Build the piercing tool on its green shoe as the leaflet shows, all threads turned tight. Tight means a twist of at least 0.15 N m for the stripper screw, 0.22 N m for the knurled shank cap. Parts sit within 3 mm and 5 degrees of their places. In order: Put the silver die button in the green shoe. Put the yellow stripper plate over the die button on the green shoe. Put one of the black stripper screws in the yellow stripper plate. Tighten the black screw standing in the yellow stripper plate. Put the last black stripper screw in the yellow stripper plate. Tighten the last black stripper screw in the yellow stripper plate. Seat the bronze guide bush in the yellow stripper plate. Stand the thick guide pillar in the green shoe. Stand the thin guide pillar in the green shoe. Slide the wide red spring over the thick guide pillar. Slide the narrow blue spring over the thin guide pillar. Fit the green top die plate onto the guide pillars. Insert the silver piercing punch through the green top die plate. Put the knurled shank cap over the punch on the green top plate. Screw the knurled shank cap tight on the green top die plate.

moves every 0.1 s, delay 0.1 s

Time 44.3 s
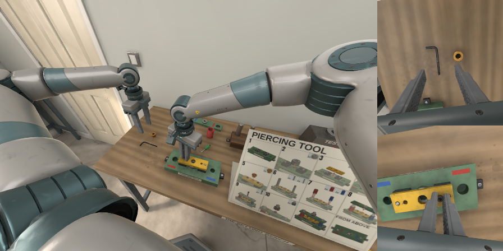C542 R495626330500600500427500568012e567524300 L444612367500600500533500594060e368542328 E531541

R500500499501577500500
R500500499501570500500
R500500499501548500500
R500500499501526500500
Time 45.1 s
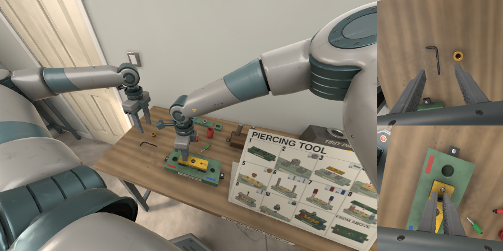C541 R495626330501600500516500599012e559514297 L444612367500600500533500594060e368542329 E531541

hold
hold
R501499499
hold
R501499498500482500500
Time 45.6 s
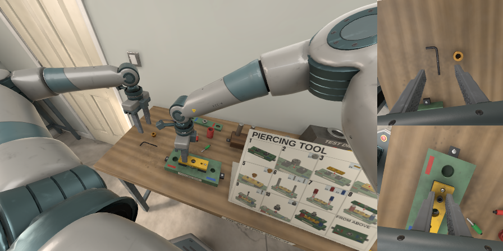C542 R495626330501600500515500599023e559514297 L444612367500600500533500594060e368542328 E531541

R501499498500459500500
R500499498500438500500
R500499498500427500500
R500499499500423500500
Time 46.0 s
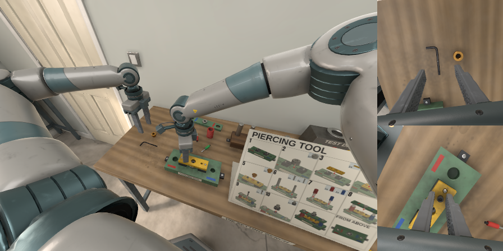C541 R495626330501600500481500598023e562517298 L444612367500600500533500594060e368542329 E531541

R501499499500422500500
R501499499500422500500
R501499498500423500500
R501499498500423500500
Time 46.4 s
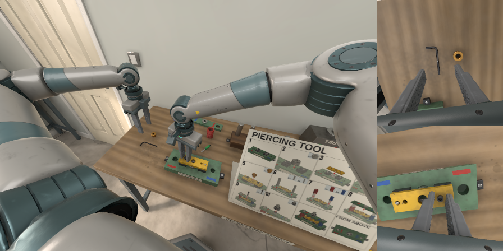C542 R495626330500600500413500549023e567525300 L444612367500600500533500594060e368542328 E531541

R501499499500422500500
R501499499500422500500
R500499499500422500500
R500499499500422499500
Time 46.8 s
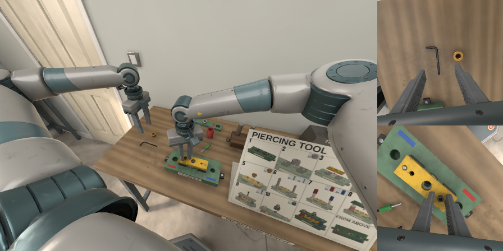C542 R495626330500600500406500465023e571531301 L444612367500600500533500594060e368542328 E531541

R500499498500422499500e501515503
R501499499500423499500
R501499499500424500500
R500499499499425500500
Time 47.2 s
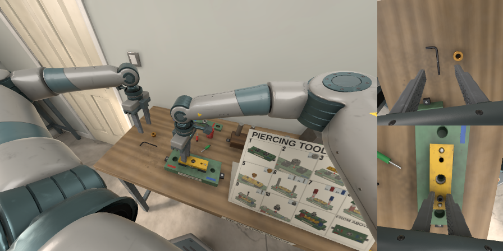C542 R495626330501600501466501406023e572536302 L444612367500600500533500594060e368542328 E531541

R500499499500426500500
R500499498500426500500
R500499499500426500500e501508501
R500499499500426499500
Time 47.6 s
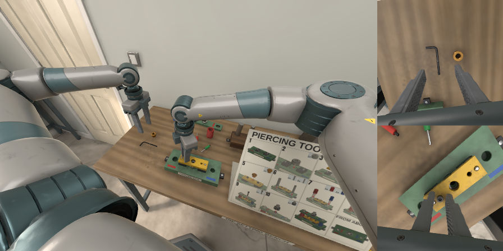C542 R495626330500600500547500412023e574541302 L444612367500600500533500594060e368542328 E531541

R500499499500426499500
R500499498500426499500
R500499498500426500500
R501499498500433500500
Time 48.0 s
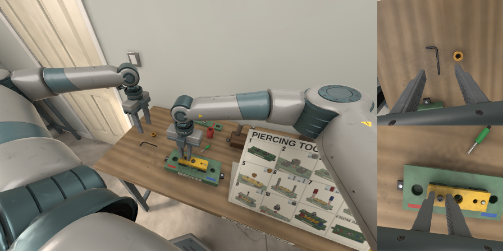C542 R495626330500600500597500476023e574543302 L444612367500600500533500594060e368542328 E531541

R501499499500453500500
hold
R500499499
hold
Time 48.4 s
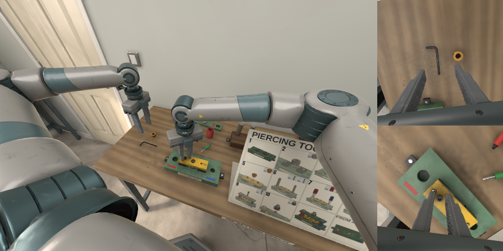C542 R495626330500600500594500535023e575545303 L444612367500600500533500594060e368542328 E531541

R500499498
R500499498500500500477
hold
hold
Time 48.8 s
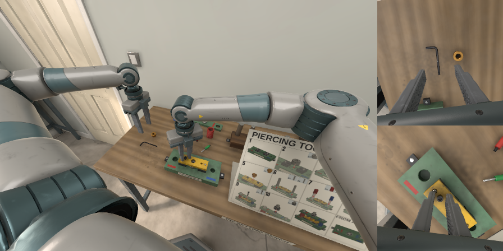C542 R495626330500600500593500536023e575545303 L444612367500600500533500594060e368542328 E531541

hold
R501499499500501500500
R501499499500517500500
R501499498500541500500
R501499498500561500500
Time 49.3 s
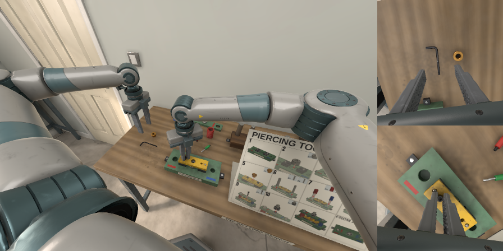C542 R495626330500600500594500533011e575545303 L444612367500600500533500594060e368542328 E531541

R501499498500571500500
R501500498500574500500e495491500
R501500498500574500500
R501500498500574500500
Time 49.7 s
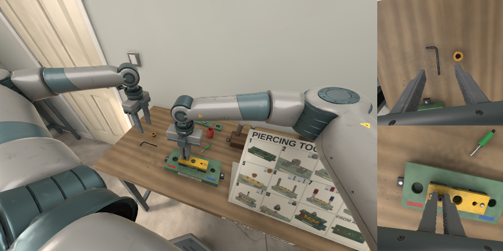C542 R495626330500600500593500463011e574543302 L444612367500600500533500594060e368542328 E531541

R501500498500574500500
R501500498500575500500
R500500498501576500500
R500500498501577500500e494488499
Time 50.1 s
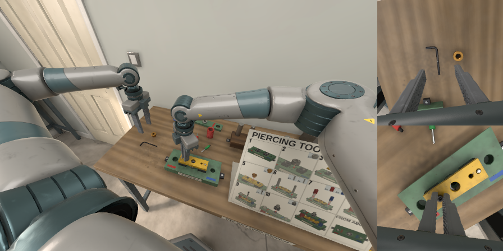C542 R495626330500600500535500406011e573540302 L444612367500600500533500594060e368542328 E531541

R500500498501577500500
R500500498500577500500
R500500498500577500500
R500500498500578500500e491484498
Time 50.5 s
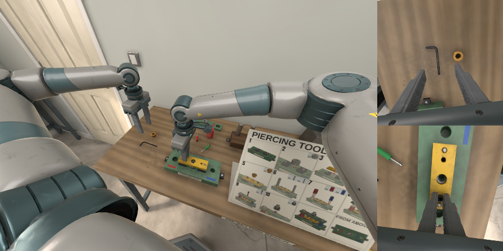C542 R495626330500600500452500412011e572536302 L444612367500600500533500594060e368542328 E531541

R500500498501578500500
R500500498501578500500
R500500498500578500500
R500500498500578500500
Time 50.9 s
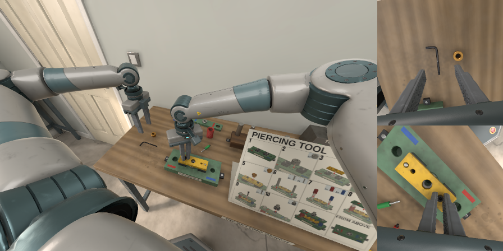C542 R495626330500600500402500480011e570530301 L444612367500600500533500594060e368542328 E531541

R500500498500577500500
R500500498500577500500
R500500498500577500500
R500500498500578500500
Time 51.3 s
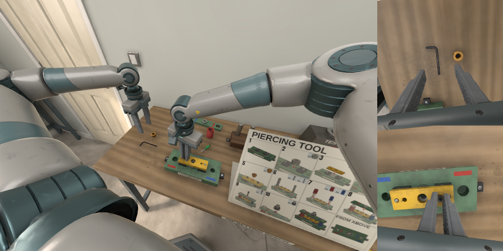C542 R495626330500600500422500562011e567524300 L444612367500600500533500594060e368542328 E531541

R500501498500578500500
R500501499500567500500
R500500499500544500500
hold
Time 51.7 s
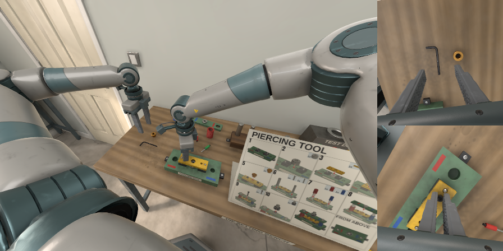C541 R495626330500600500495500600011e562517298 L444612367500600500533500594060e368542329 E531541

hold
hold
hold
R500500499500500500512
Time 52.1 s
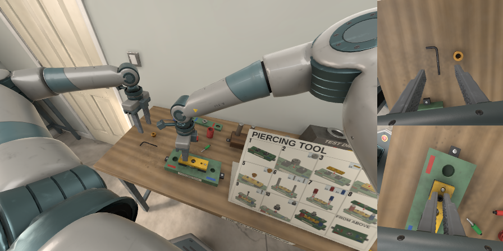C541 R495626330500600500514500599011e561515297 L444612367500600500533500594060e368542329 E531541

hold
R500500499500497500500
R501499498500478500500
R501499498500454500500
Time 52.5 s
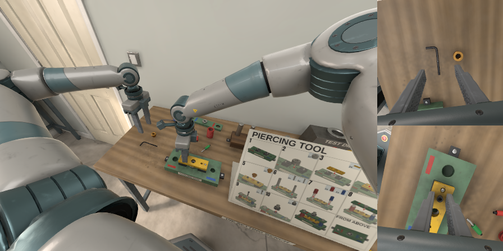C542 R495627330500600500514500599023e560515297 L444612367500600500533500594060e368542328 E531541

R501499498500435500500
R500499499500426500500
R500499499500423500500
R500499498500422500500
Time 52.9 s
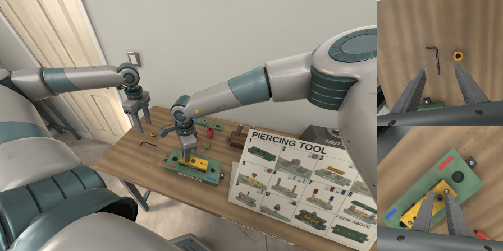C542 R495626330500600500457500590024e564521299 L444612367500600500533500594060e368542328 E531541

R500499498500422500500
R500499498500422500500
R501499499500422500500e508519504
R501499499500422500500
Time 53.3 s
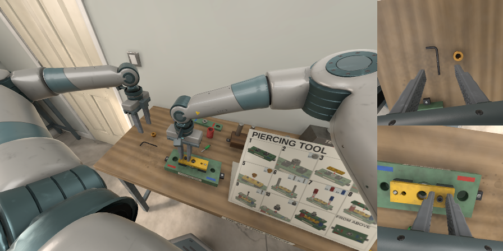C542 R495626330501600500403501524023e568528300 L444612367500600500533500594060e368542328 E531541

R501499499500422500500
R500500498500422500500
R500499499500422500500
R500499498499423500500
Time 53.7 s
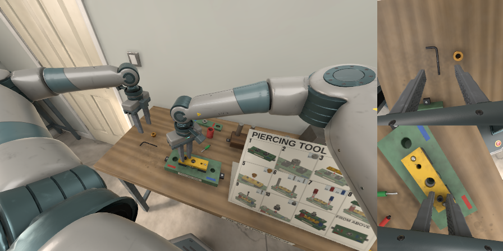C542 R495626330501600500419501441023e571533301 L444612367500600500533500594060e368542328 E531541

R501499499499423500500
R501499498499425500500
R501499499500425500500e503510501
R501499499500426500500
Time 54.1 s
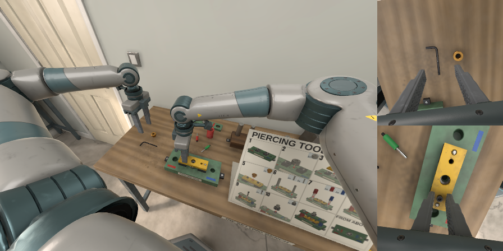C542 R495626330501600500492500400023e573539302 L444612367500600500533500594060e368542328 E531541

R500499499500426500500
R500499499500426500500
R500499499500426500500
R500499498500426500500
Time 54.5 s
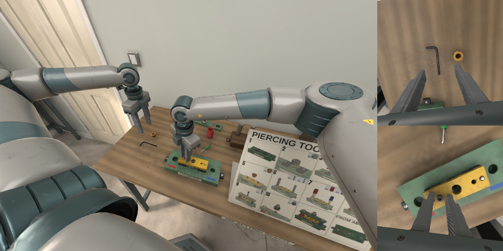C542 R495626330500600500568500427023e574541302 L444612367500600500533500594060e368542328 E531541

R500499498499426500500
R500499498500426500500
R500499499500436500500
R501499499500458500500
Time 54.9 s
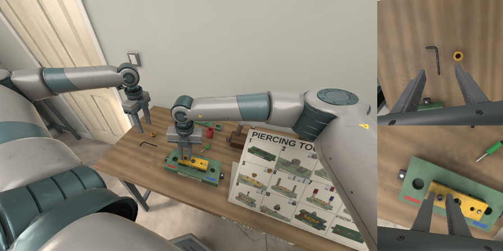C542 R495626330500600500600500501023e575545303 L444612367500600500533500594060e368542328 E531541

R501499499
hold
hold
hold
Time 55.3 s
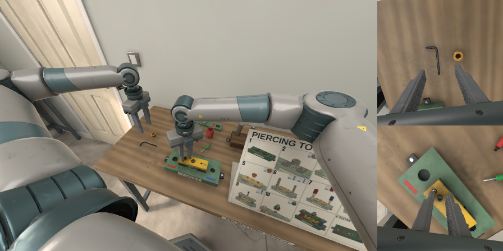C542 R495626330500600500593500537023e575546303 L444612367500600500533500594060e368542328 E531541

R500499498500500500477
hold
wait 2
R500499499501502500500
R500499499501520500500
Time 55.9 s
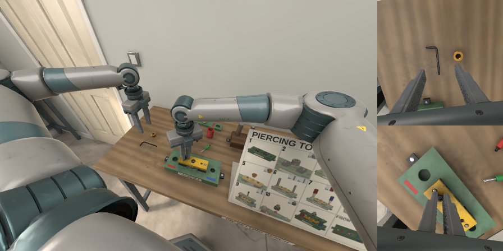C542 R495626330500600500593500537012e575546303 L444612367500600500533500594060e368542328 E531541

R500499499501543500500e497494500
R500499498501562500500
R500499498501570500500
R500499498500573500500
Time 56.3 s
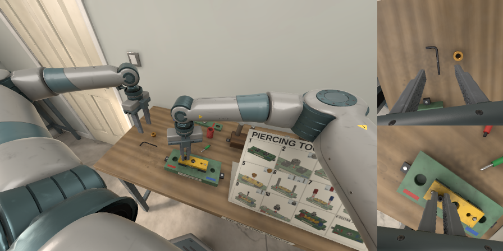C542 R495626330500600500600500502011e574545303 L444612367500600500533500594060e368542328 E531541

R500499498500574500500
R500499498500575500500e497490499
R500499498500576500500
R500499498501576500500
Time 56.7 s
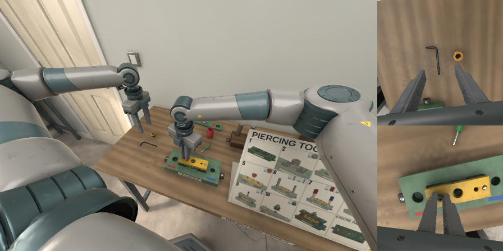C542 R495626330501600500569500428011e574542302 L444612367500600500533500594060e368542328 E531541

R500499498501577500500
R500499498501577500500
R500499498501578501500
R500499498501578501500
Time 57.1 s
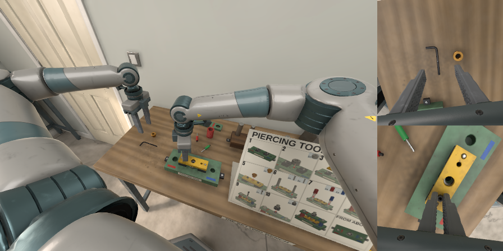C542 R495626330501600500491500400011e572538302 L444612367500600500533500594060e368542328 E531541

R500499498501578501500e495485498
R500499498500577500500
R500499498500577500500
R500499498500578500500
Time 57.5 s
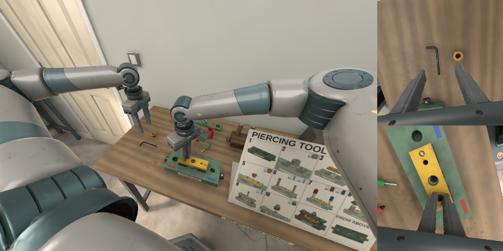C542 R495627330500600500418500443012e571534301 L444612367500600500533500594060e368542328 E531541

R500499498500578500500
R500499498500578500500
R500499498500578500500
R500499498500578500500e485480496
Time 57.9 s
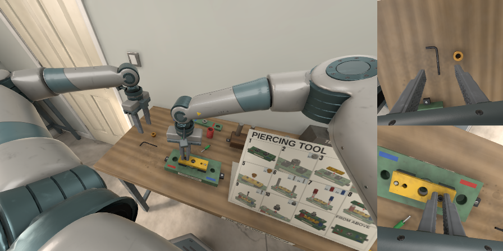C542 R495627330500600500403500526011e569528300 L444612367500600500533500594060e368542328 E531541

R500499498500578500500
R500500499500578500500
R500500499500577499500
R500500499500562499500
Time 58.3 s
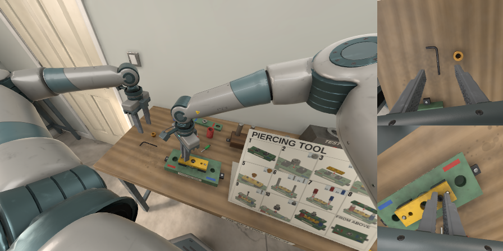C542 R495626330499600500457499590011e565521299 L444612367500600500533500594060e367542328 E531541

R500500499500539499500
hold
hold
hold
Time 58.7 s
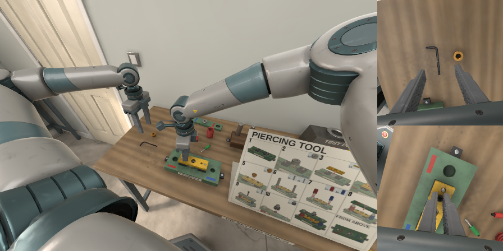C541 R495626330501600500511500599011e561516298 L444612367500600500533500594060e368542329 E531541

hold
R500499499500499501512
hold
hold
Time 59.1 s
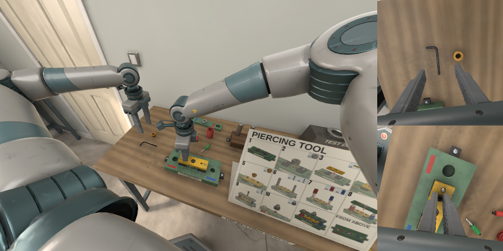C541 R495626330501600500512500599013e561516297 L444612367500600500533500594060e368542329 E531541

R501499499500500500500
R501499498500495500500
R501499498500474500500
R500499498500450500500
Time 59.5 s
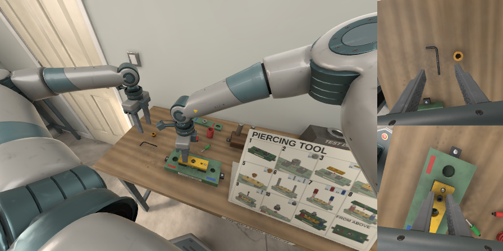C542 R495627330500600500511500599023e561516297 L444612367500600500533500594060e368542328 E531541

R500499499500432500500
R500499499500425500500
R500499498500423500500
R499499498500422500500
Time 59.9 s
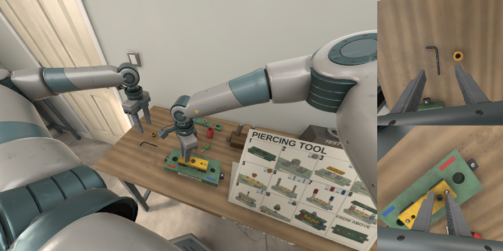C542 R495626330500600500451500587023e565522299 L444612367500600500533500594060e368542328 E531541

R500499498500422500500
R500500499500422500500
R501499499500422500500
R501499498500422500500
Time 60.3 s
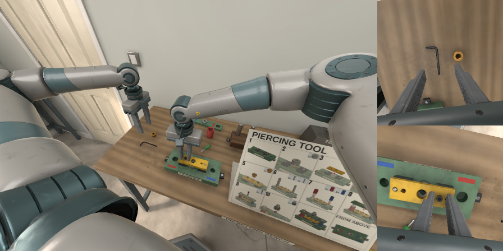C542 R495626330500600500402500518023e569529301 L444612367500600500533500594060e368542328 E531541

R500499498500422500500
R500499498500422500500e505514502
R500499498500422500500
R501499499500423500500
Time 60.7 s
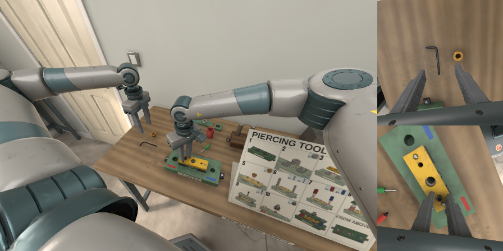C542 R495626330500600500423500436023e572535302 L444612367500600500533500594060e368542328 E531541

R501499499500424500500
R501499499500425500500
R501499499500425500500
R500499498500426499500
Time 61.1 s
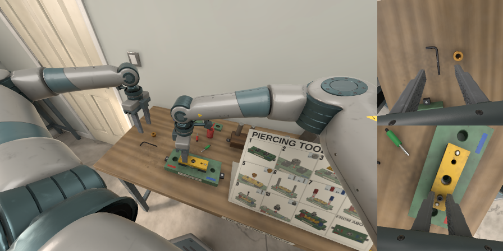C542 R495626330500600500498500400023e573539302 L444612367500600500533500594060e368542328 E531541

R500499498500426500500
R500499499500426499500
R500500499500426500500
R500499499500426500500e499506501
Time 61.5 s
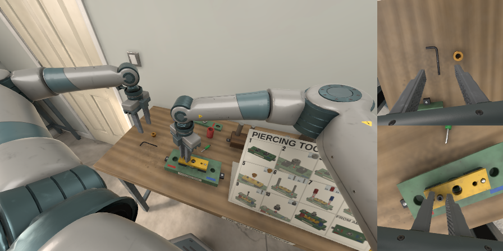C542 R495626330500600500573500431023e574543302 L444612367500600500533500594060e368542328 E531541

R500499499500426500500
R501499498500426499500
R501499498500440499500
R501499498500462500500
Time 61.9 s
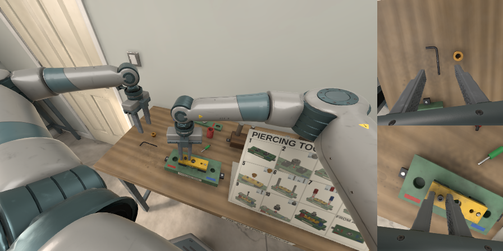C542 R495626330500600500600500507023e575545303 L444612367500600500533500594060e368542328 E531541

hold
R500499499500495500500
hold
hold
